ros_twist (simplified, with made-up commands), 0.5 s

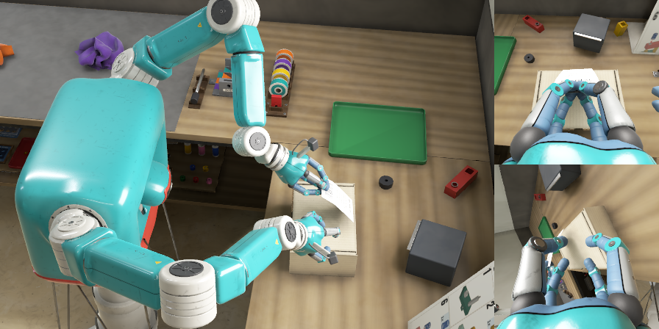R 524 -78 171, 46 58 -67, -85 7 -53, 39, tips 0 -27 123, 27 0 123, 0 26 123, -26 0 123. L 517 67 183, 78 2 -62, 45 -70 55, 0, tips 0 7 122, 5 0 123, 0 -7 122, -6 0 123. Base. Camera 487 -1188 1454, -8 72 -69, 99 11 -1

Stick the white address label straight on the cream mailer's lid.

right_twist: {linear: {x: 0.016, y: 0.036, z: -0.008}, angular: {x: 0.02, y: -0.01, z: 0.21}}
right_gripper: {position: 0.040}
right_thumb: {thumb_x: 0.000, thumb_y: 0.000, thumb_z: 0.000}
right_index: {index_x: 0.000, index_y: 0.000, index_z: 0.000}
right_middle: {middle_x: 0.000, middle_y: 0.000, middle_z: 0.000}
right_ring: {ring_x: 0.000, ring_y: 0.000, ring_z: 0.000}
left_twist: {linear: {x: -0.031, y: -0.005, z: -0.054}, angular: {x: 0.08, y: 0.00, z: -0.02}}
left_gripper: {position: 0.000}
left_thumb: {thumb_x: 0.000, thumb_y: 0.000, thumb_z: 0.000}
left_index: {index_x: 0.000, index_y: 0.000, index_z: 0.000}
left_middle: {middle_x: 0.002, middle_y: 0.000, middle_z: 0.000}
left_ring: {ring_x: -0.002, ring_y: -0.002, ring_z: 0.000}
cmd_vel: {linear: {x: 0.000, y: 0.000}, angular: {z: 0.000}}
